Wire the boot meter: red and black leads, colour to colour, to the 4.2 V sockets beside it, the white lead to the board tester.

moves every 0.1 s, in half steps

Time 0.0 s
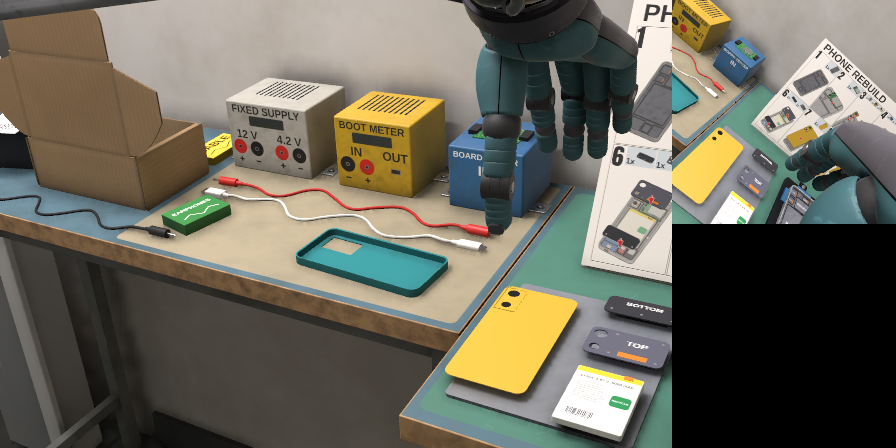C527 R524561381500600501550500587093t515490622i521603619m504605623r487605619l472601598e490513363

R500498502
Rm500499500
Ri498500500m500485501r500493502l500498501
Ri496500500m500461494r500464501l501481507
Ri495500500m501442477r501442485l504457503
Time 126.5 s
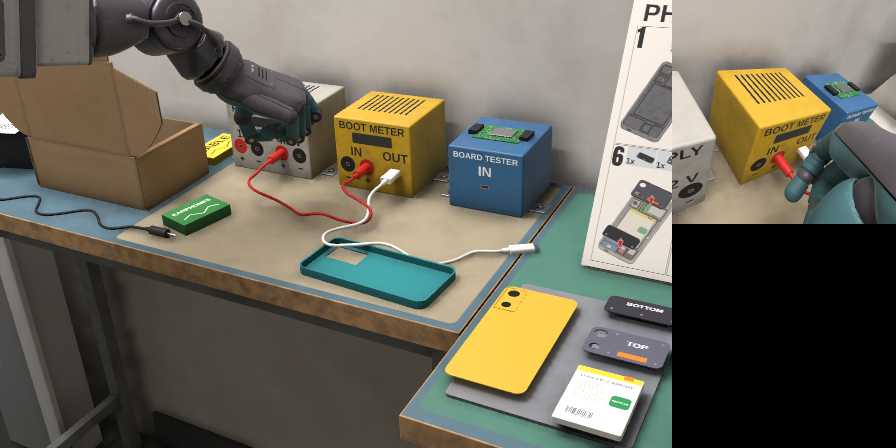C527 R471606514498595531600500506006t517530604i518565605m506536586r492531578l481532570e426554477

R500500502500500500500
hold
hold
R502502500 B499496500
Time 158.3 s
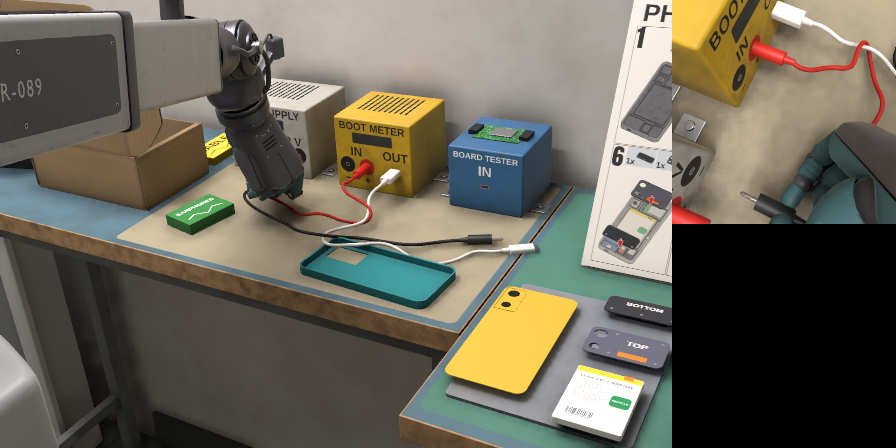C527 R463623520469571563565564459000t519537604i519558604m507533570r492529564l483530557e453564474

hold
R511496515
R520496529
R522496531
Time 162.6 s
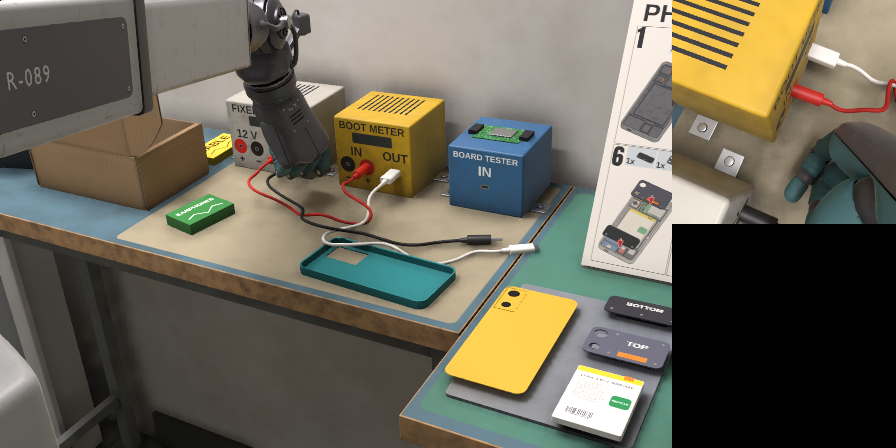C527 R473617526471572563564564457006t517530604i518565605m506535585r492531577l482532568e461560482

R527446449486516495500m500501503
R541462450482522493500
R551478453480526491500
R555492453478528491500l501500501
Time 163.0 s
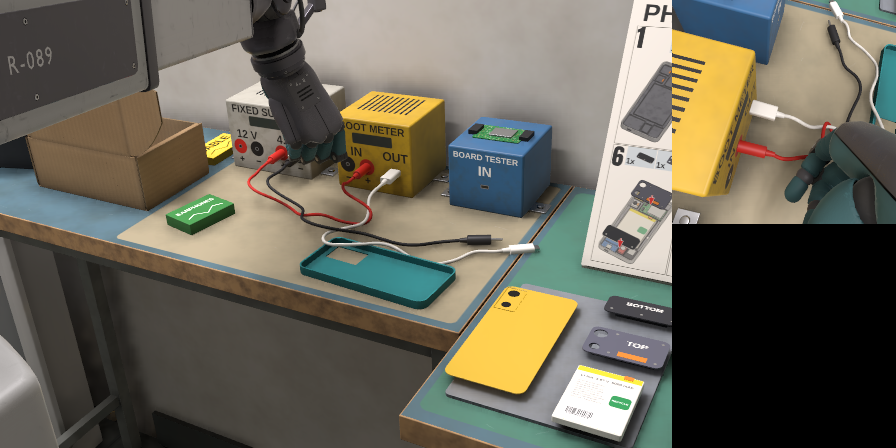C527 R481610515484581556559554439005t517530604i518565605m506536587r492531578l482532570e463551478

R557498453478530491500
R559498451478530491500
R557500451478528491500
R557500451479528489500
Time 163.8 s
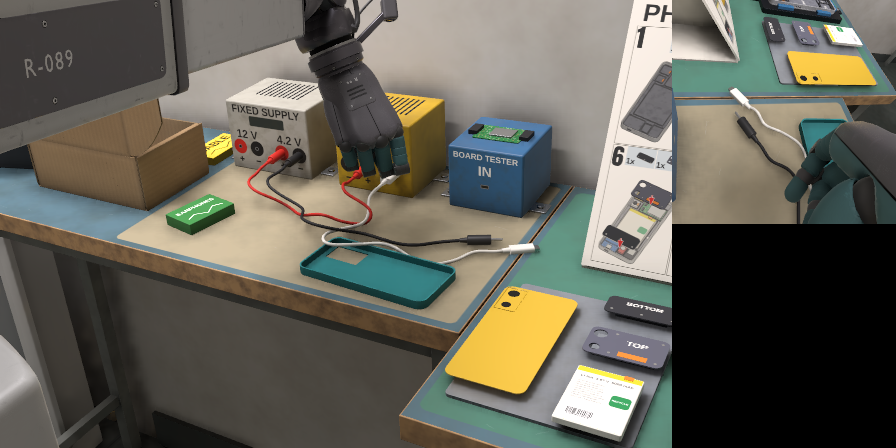C527 R506610493515594529532524408005t517530604i518565605m506536587r492531578l482532570e476552480

R559510453478528491500
R557522453478528491500
R555534455478528491500
R550546457480526491500
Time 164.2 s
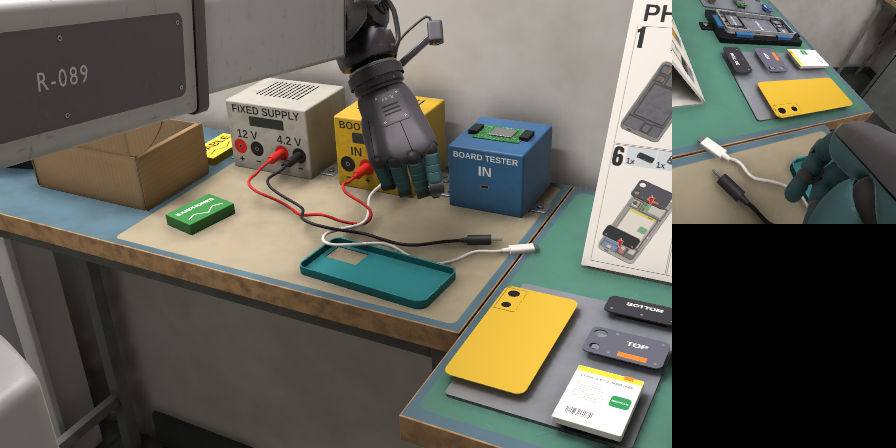C527 R518615483525596511513508401005t517530604i518565605m506536587r492531578l482532570e487559482

R542550466484520491500
R531546476488514495500
R521530483492508498500
R508514492
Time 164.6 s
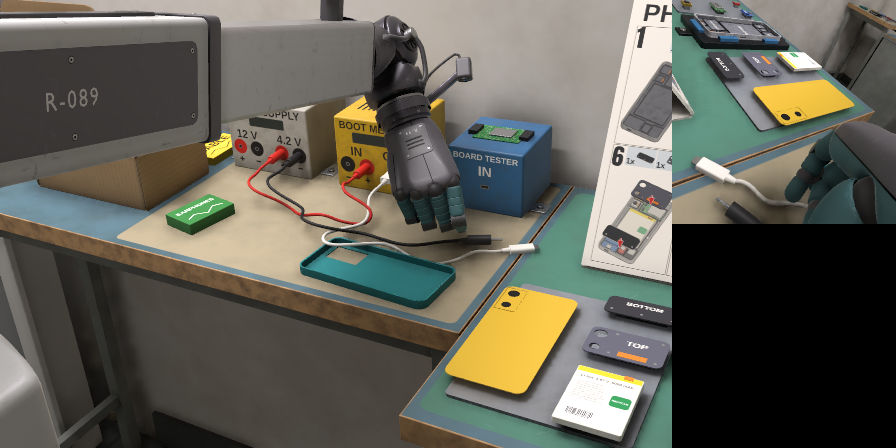C527 R524624477529596501504500400005t517530604i518565605m506536587r492531578l482532570e494569483

hold
hold
hold
R514510505500502500500
R526520509
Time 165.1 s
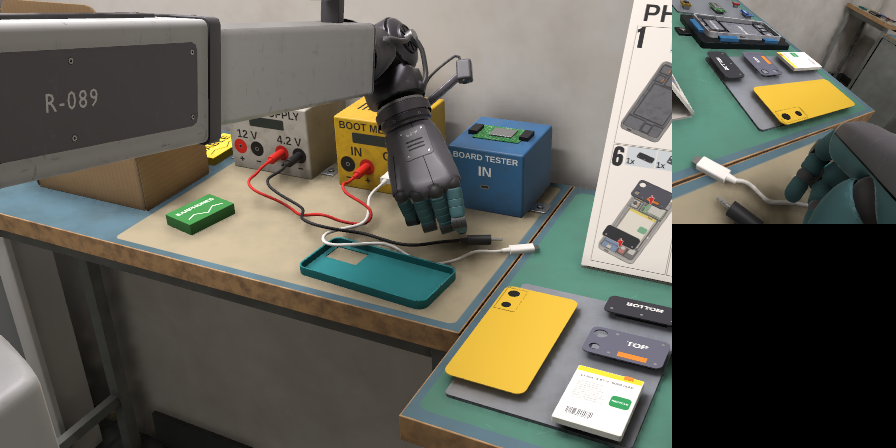C527 R524624478529596501504500400005t517530604i518565605m506536587r492531578l482532570e495571483

R526526509
R516526505502500500500
R508522502
R504518502
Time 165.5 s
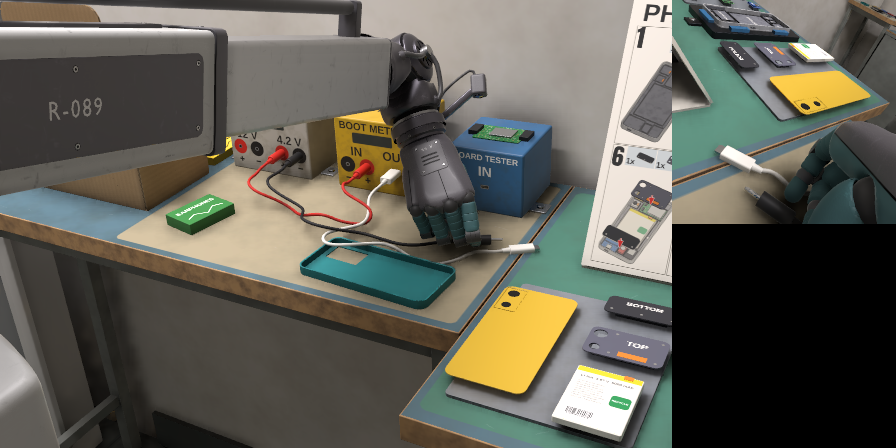C527 R528630479529596501503500400005t517530604i518565605m506536587r492531578l482532570e498575485

R502510500
hold
hold
Rt500502500i500499501
Rt500505500i500496500
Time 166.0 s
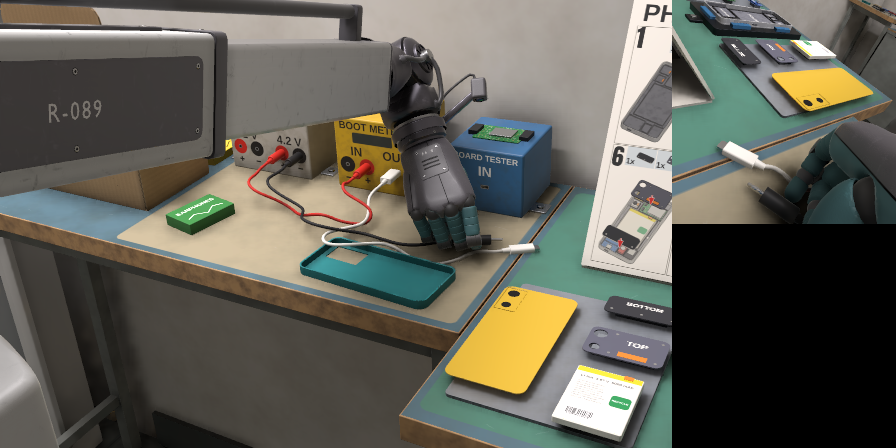C527 R528631479529596501503501400005t517531604i518565605m506536587r492531578l482532570e498576485

hold
Ri500496500
Ri501495499
Rt500502500
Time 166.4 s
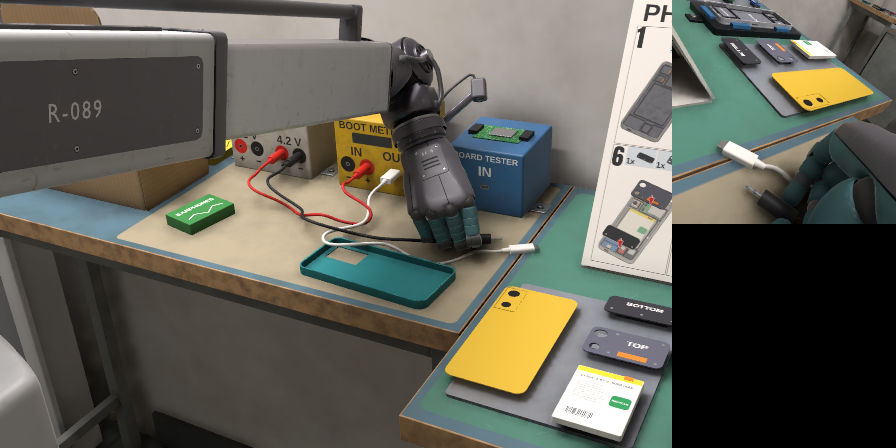C527 R528631479529596502503501400000t517534604i519560604m506536587r492531578l482532570e498576485

Rt500502500i500499500
Rt500500499i500499499m500500499
Rt501503498i501496498m500499497r500500497l501500498
Rt501506497i502493496m500498496r500499496l501499496
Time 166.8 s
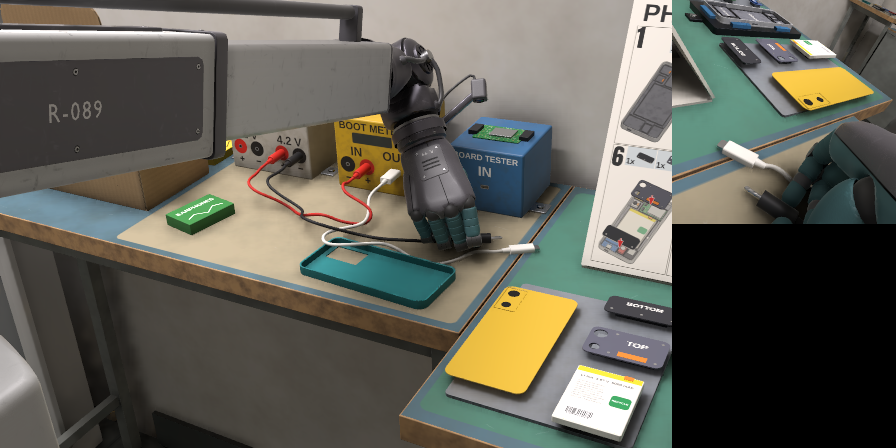C527 R528631479529596502503501400000t518535603i519559604m506536585r492531577l482532569e498576485

Ri501493496m500498496r500499496l502499496
R502494500t500506498m500498496r500499496l502499496
R502486500t500503499i500496498m500498496r500499496l502500496
R502480500t500502499i501497499m500499496r500499496l501499496
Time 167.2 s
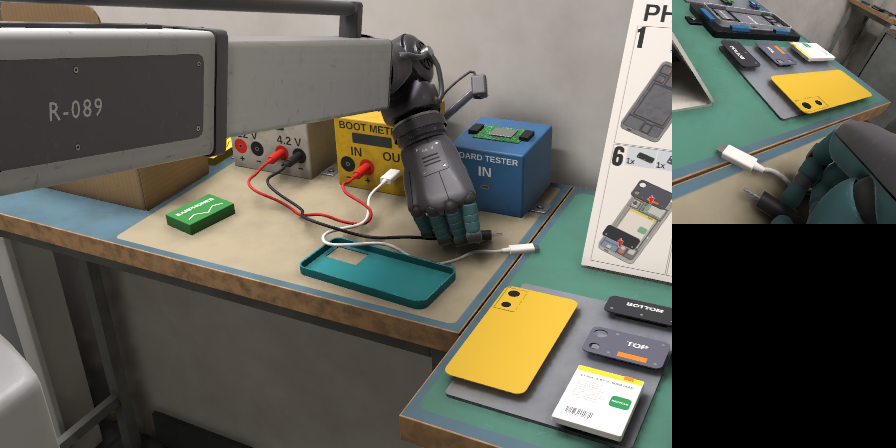C527 R528629479529596501503500400000t518536604i519558603m506533580r492530573l484531563e498575485

R500480500m500499496r500499496
R500488500m500499496r500499496l500500498
Ri500496498m500499496r500500496
hold
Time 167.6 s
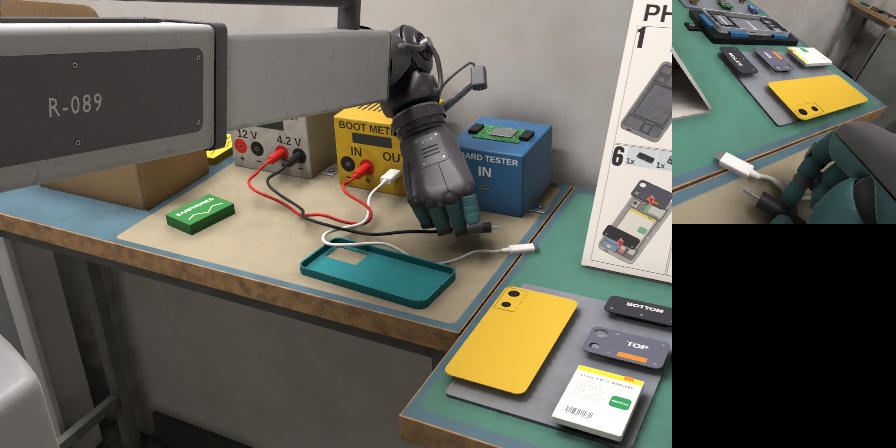C527 R528627479529596501503501400000t518536604i519559604m506532576r492529569l483530561e498573485

hold
R492478504500492500500t500503498i501494497m500501498r499500497l500501499
R482454507500484500500t500504498m500500497r500500496l500501498
R472432508500476500500
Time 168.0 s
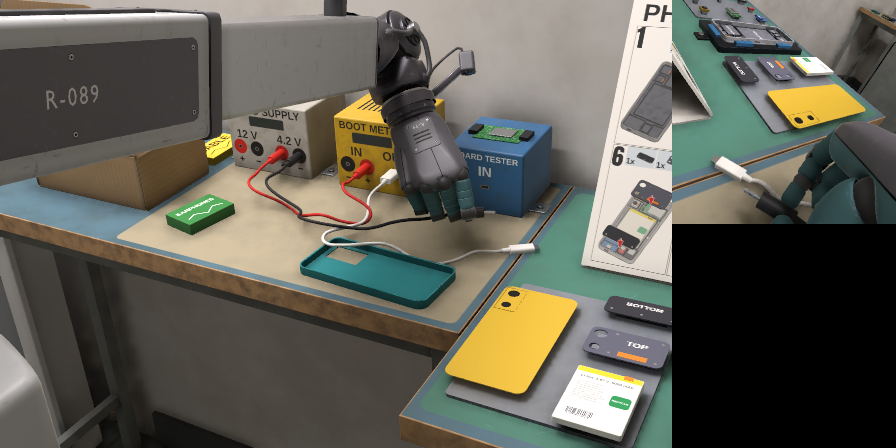C527 R525621480529596504511501401000t518536604i519558604m507532573r492529566l483531558e495569484

R465420512502472500500t500504497m500500497r500500496l501500499
R457422516502468500500
R455430520502466500500
R453446525502464500500t500505497i501493496
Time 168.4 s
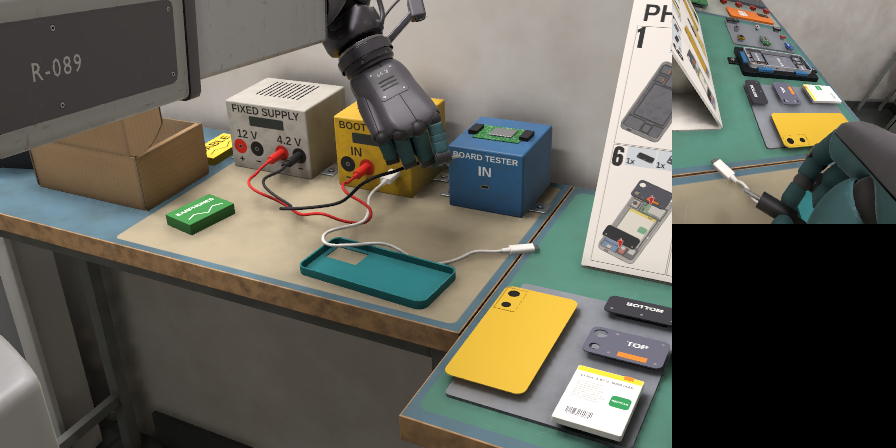C527 R516605485527596512535502406000t518537604i519558604m507533570r492529565l483531557e482554481

R450462529502464500500t501506496i502492495
R450480533500466500500t500504498i501494497m500500499
R448494535502464502500
R448500535502464502500
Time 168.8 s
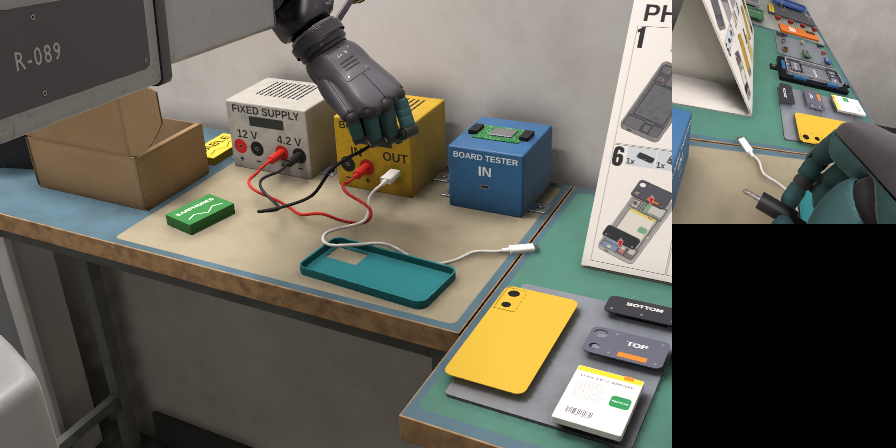C527 R506601491523596518555503417000t517537604i519558604m507533570r492529564l483531557e469549479

R448500535502464500500t501505497
R446504537502464500500t501504497
R448510537502466502500
R448530539502466502500
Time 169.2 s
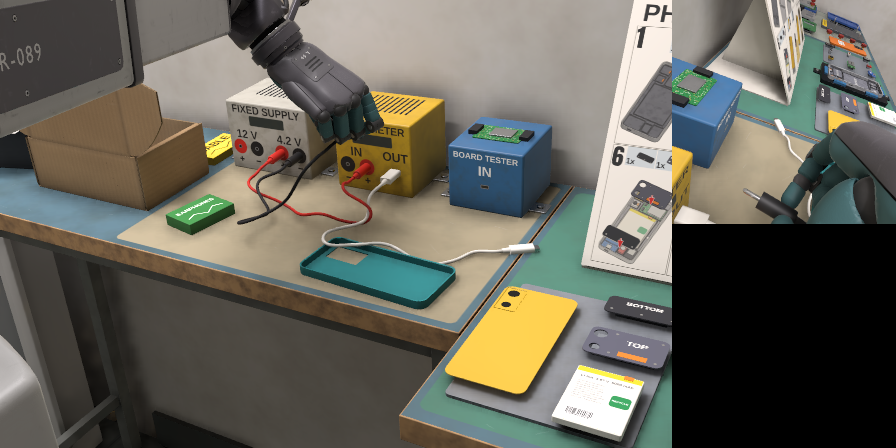C527 R492603500516596525577504436000t518537604i519558604m507533570r492529564l483531557e457550479

R448552537502468502500
R458568532502474500500
R469574524502482500500t501506496i502493496
R479564515502488502500t501507495i502492495
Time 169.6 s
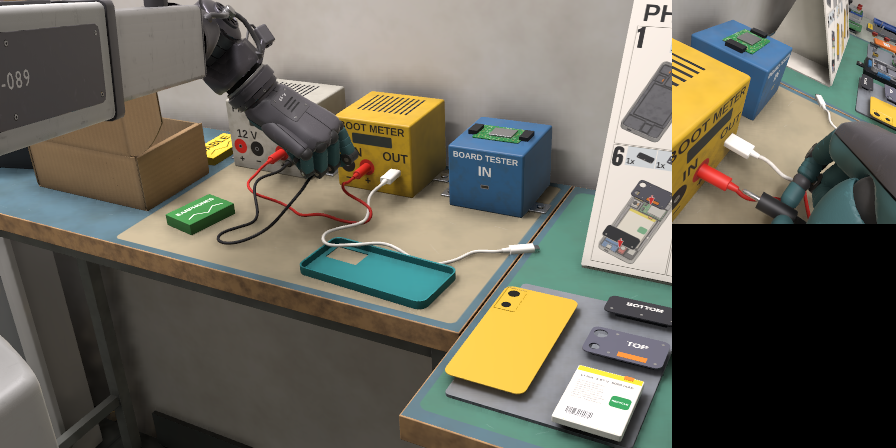C527 R483617507511595528587504450000t518537604i520558604m507533570r492529564l483531557e449561479

R487546509502492502500t501508495i502491494
R494524504t501509494i501490493
Rt500505496i500493496l501500500
R502500500t500503498i500495498
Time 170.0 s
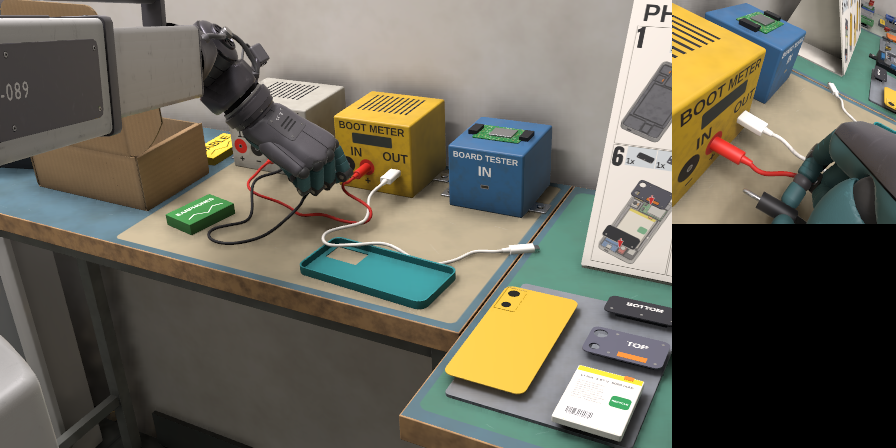C527 R482622508510595529588505453000t518537603i519558604m507533570r492529564l483531557e447566479

hold
hold
hold
R511502517497500490500
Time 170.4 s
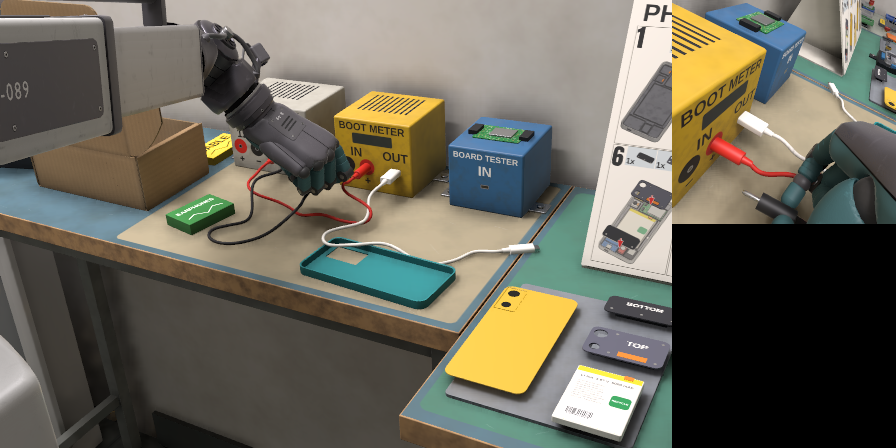C527 R482622508510595529588505453000t517537604i519558604m507533570r492529564l483531556e447566479

R518506535493502480500
R518508541493502480500
R516506533495502482500
R511502519
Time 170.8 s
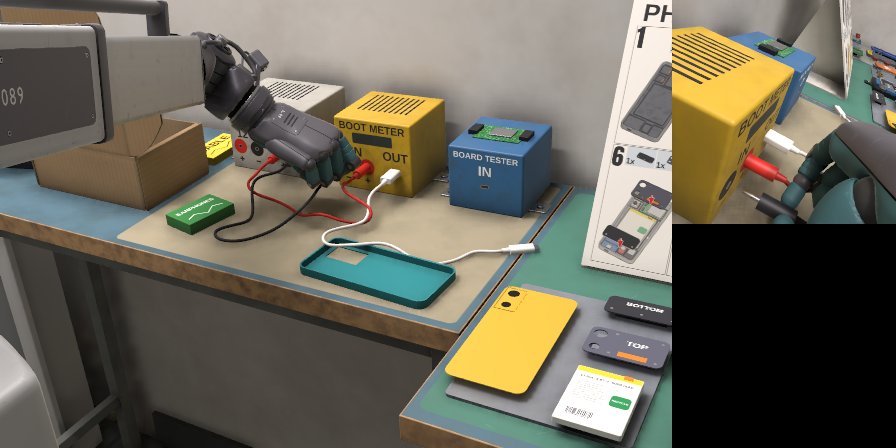C527 R486623515524594524587490452000t517537604i519558604m507533570r492529564l483531556e445572489

hold
hold
hold
hold
R506502504
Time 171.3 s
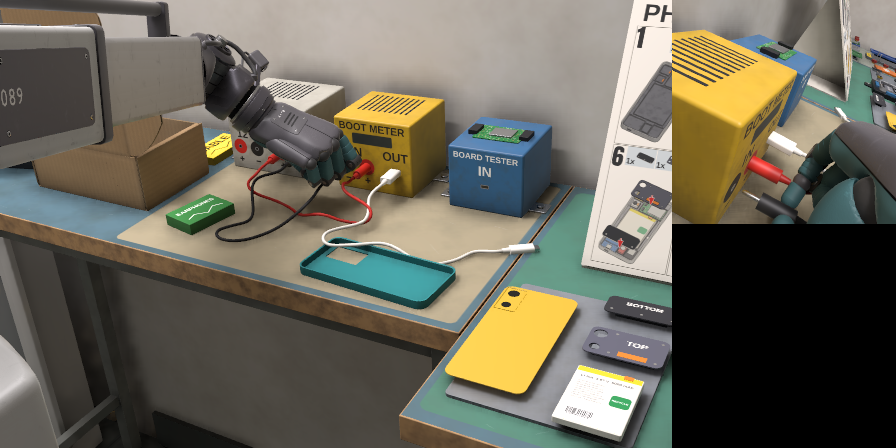C527 R486623516525594524587490452000t517537604i519558604m507533570r492529564l483531556e445572490

R510502509
R509502511
R507500510
R506500506
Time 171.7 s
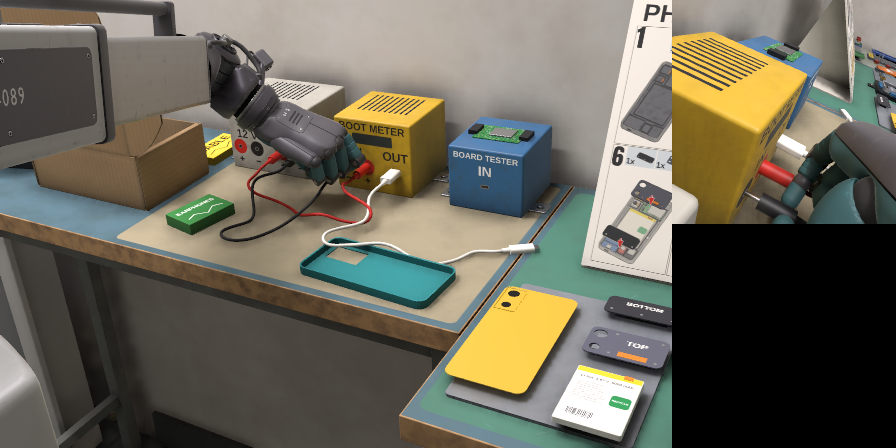C527 R488623518524594524587490452000t517537604i519558604m507533570r492529564l483531556e446573492

hold
hold
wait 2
Rt502507495i502491494m500500502l500500502
R504498502t502511493i503487492
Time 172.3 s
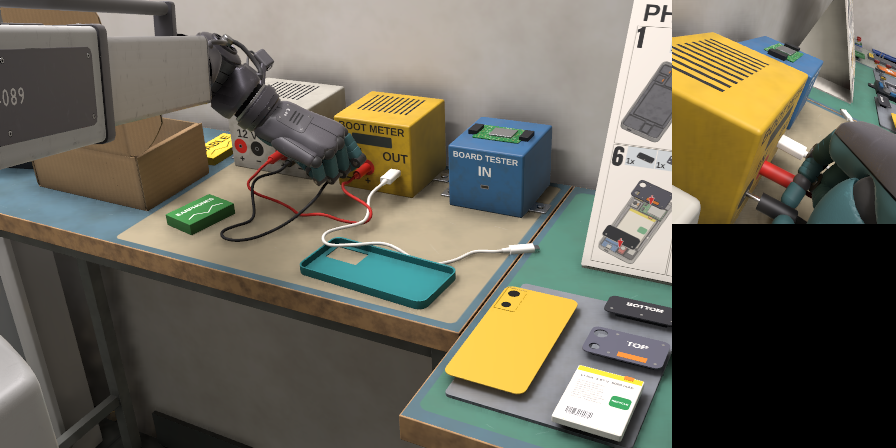C527 R488623518524594524587490452000t517537604i519558604m507532570r492529564l483531557e446573492

R506498506m500500501l500500501
R509500511t502513492i503487491
R511500515t503516490i504485490m500500499
R513500517t503519487i504483487
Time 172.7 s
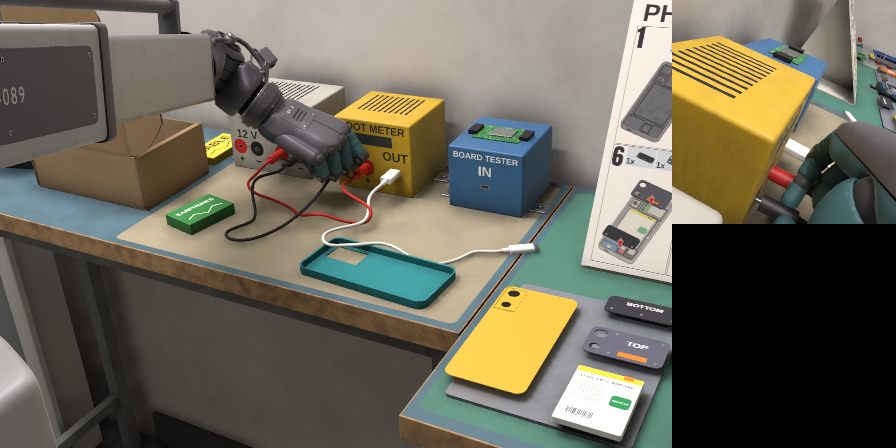C527 R489623520525594524587490452000t516537604i519557603m507532570r492529564l483531557e447573494

R515500519t504521485i504481485l501500500
R515500521t505523482i505480483
R509500513t507525480i506478482
R506502506t507526479i506477479
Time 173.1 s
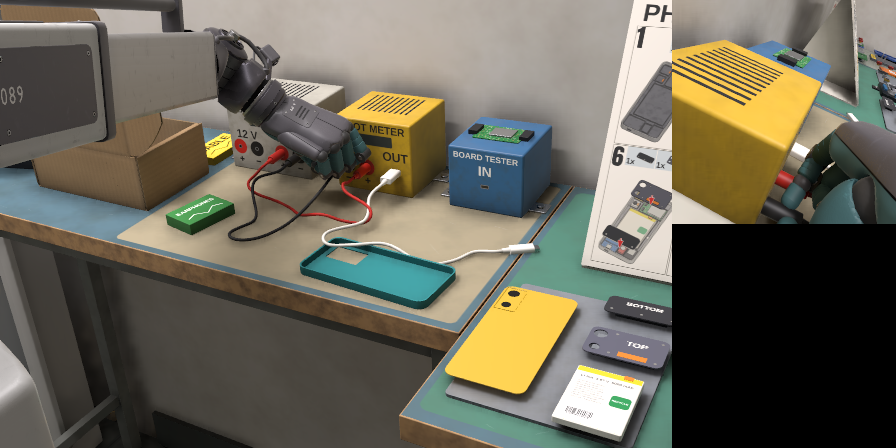C527 R490623521525594524587490452000t514538604i519556603m507532570r492529564l483531557e448573496

R506502504
R506502504
hold
hold
R508502508498502500500
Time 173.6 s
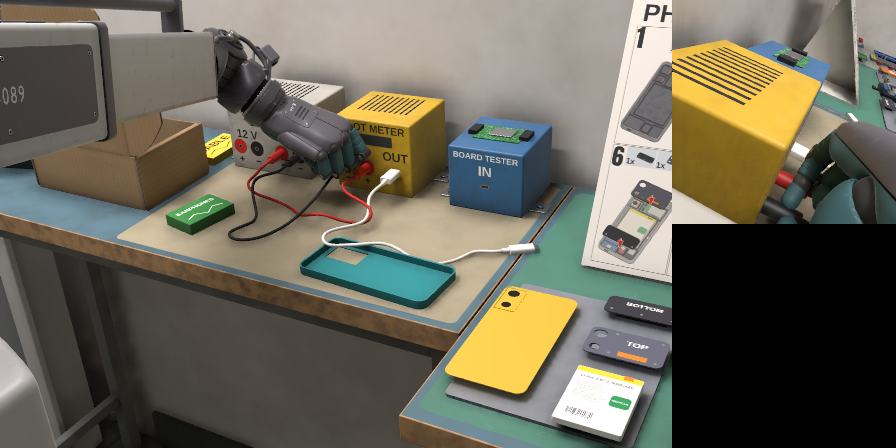C527 R490623521525594524587490452000t514538604i519557603m507532570r492529564l483531557e448573495

R507502510498504500500
R509502513500504500500
R509502515
hold
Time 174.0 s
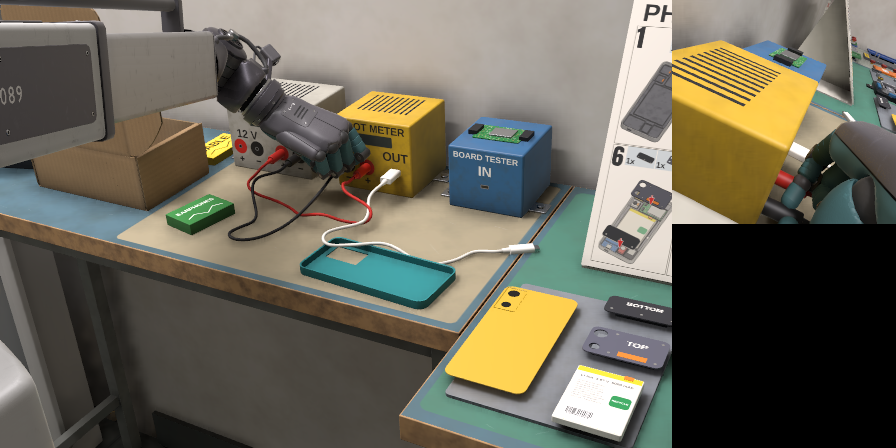C527 R490623521526594523585489449000t513538604i519557603m507532570r492529564l483531557e448573497

R509502513500500502500
R506502506500498502500
R504502500
R502502498498496500500
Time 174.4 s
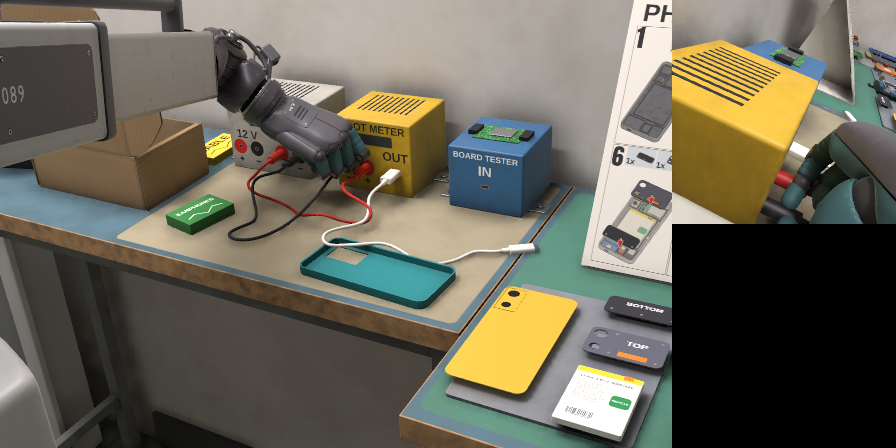C527 R489623521526594524586490450000t514538604i519557603m507532570r492529564l483531557e448573496

hold
hold
Rt505520485i504481485
Rt502508496i502493496r500500499
Rt500499500i500501500r499500500
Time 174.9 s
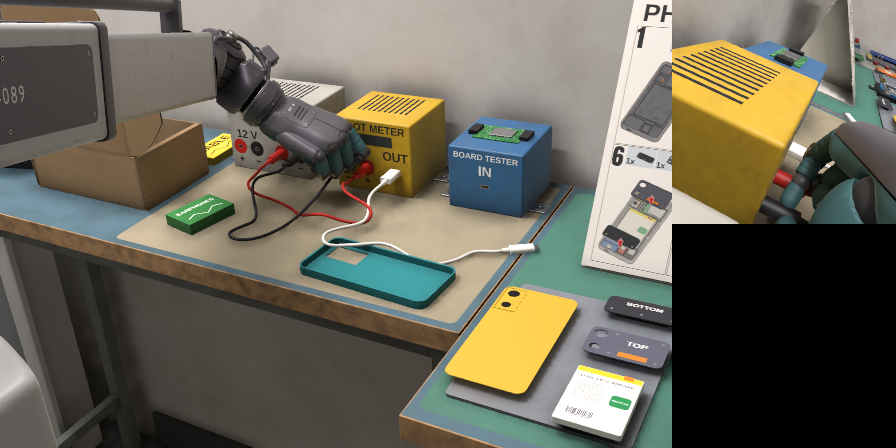C527 R489623521526594524586489450000t515538604i520557603m507532570r492529564l483531557e448573496

Rr499500500
Rt500499499r500501500
Rt500499499i499501500r500500499
Rt500497500i499503501r500500499
Rt501493501i499507502m500500504r500500503l500500503
